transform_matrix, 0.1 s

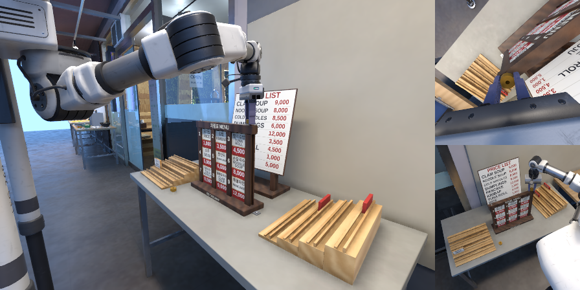R 760 -120 341, 1 0 -100, 45 90 0, 27. Base. Camera 229 -631 391, 59 79 -18, 80 -60 -1
matrix: -0.895 0.446 0.012 0.760 0.446 0.895 -0.002 -0.120 -0.011 0.003 -1.000 0.341; gripper: 0.027
base: 0.000 0.000 0.000

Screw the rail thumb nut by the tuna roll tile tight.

matrix: -0.527 0.849 0.015 0.760 0.850 0.528 -0.001 -0.121 -0.009 0.012 -1.000 0.341; gripper: 0.000
